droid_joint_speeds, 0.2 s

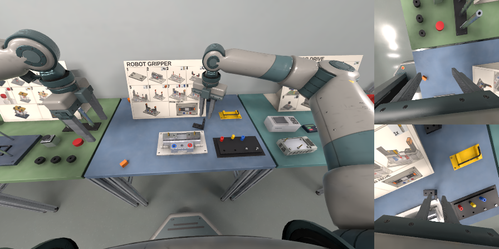R joints 93 31 -85 106 94 -95 107, 575 -120 96, 0 0 -100, -53 -85 0, 32. L joints 110 62 -94 126 105 -95 -26, 463 316 158, 0 0 -100, 100 0 0, 99. Torso joints 638. Base. Camera 134 -3 512, 67 -4 -74, -6 -100 0

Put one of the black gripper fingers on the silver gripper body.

[-0.01, -0.03, 0.02, -0.02, 0.02, -0.03, -0.30, 0.75, 0.00, 0.00, 0.00, 0.00, 0.00, 0.00, 0.00, 0.23, 0.000, 0.000, 0.000, 0.00]
